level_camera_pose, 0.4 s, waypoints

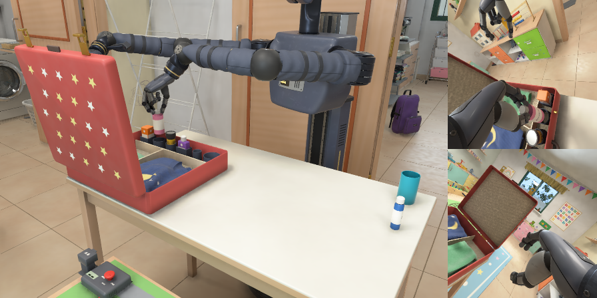R -482 271 1263, -12 87 -48, -22 -49 -84, 57, tips 15 11 125, 23 82 125, 7 83 125, -10 41 66, -21 39 59. L -236 368 1246, 0 100 0, 99 0 15, 13, tips 14 -33 124, 24 -59 125, 6 -63 125, -10 -43 56, -22 -42 51. Base. Camera 533, 0 38 92, 100 0 0
R379568566488587452478451416057t500500500i500500500m500500500r500500500l500500500 L441592561500600500599500515013t500500500i500500500m500500500r500500500l500500500 B500500500

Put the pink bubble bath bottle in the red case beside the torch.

R380568566488587452479451416057 L441594562500600500599500516000t501485495i499507498m500508497l501501501
